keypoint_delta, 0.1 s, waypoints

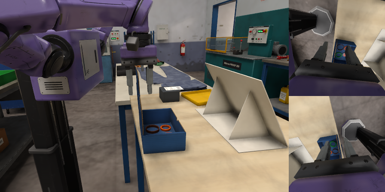R -18 148 511, 0 100 0, -100 0 -9, 44. L -49 149 874, 1 100 0, 100 -1 9, 57. Base. Camera 413, -1 31 95, 100 4 0

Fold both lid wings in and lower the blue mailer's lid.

R505501498499501503499501503 L505502500499500499499499500
